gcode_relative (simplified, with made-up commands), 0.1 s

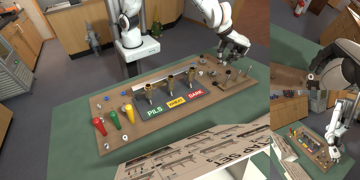R 584 377 45, 0 0 -100, 29 96 0, 25, tips 21 44 177, 34 90 178, 9 90 178, -14 57 93, -31 55 85. Base. Camera 1019 -283 518, -70 16 -70, 36 92 -14

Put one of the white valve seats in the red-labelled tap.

G91 G1 X-0.2 Y0.3 Z-1.6 A0.0 B0.0 C0.0 S24.7
